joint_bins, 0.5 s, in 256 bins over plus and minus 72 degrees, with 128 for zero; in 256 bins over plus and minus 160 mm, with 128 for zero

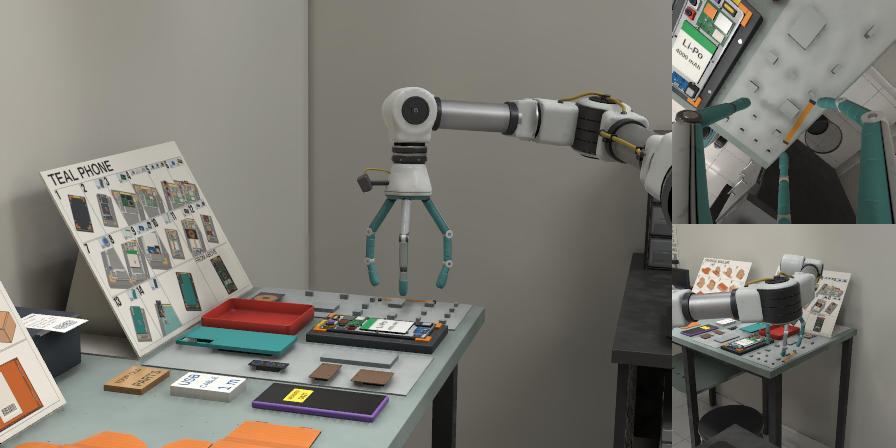R joints 120 66 -101 94 -77 92 -72, 559 -323 40, -2 11 -99, 16 -98 -11, 114, tips 0 -64 200, 55 32 200, -55 32 200. Torso joints 186. Base. Camera 153 1343 476, 30 -93 -19, -95 -30 0

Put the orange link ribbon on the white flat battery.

126 128 128 129 127 126 127 168 128 128 128 128 128 128 128 128 128 128 128 128 128
